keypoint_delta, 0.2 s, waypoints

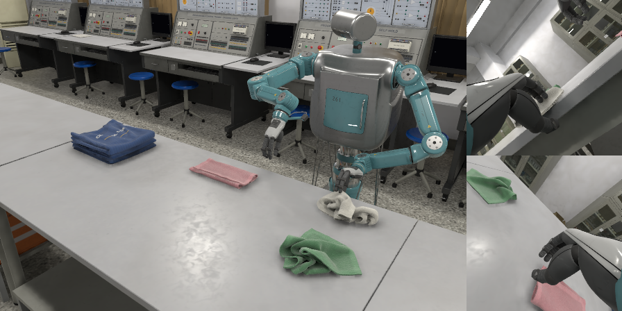R 151 656 1415, -5 100 -7, -61 -9 -79, 30, tips 15 24 124, 21 69 126, 4 69 125. L 415 792 1352, -44 64 -62, 37 77 52, 50, tips 15 -14 124, 21 -79 125, 4 -79 125. Base. Camera 1598, 0 42 91, 100 0 0

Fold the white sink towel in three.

R500500500503500504497500497t500499500i500501500m500500500 L495496493502504503498497498t500501500i500500500m500500500
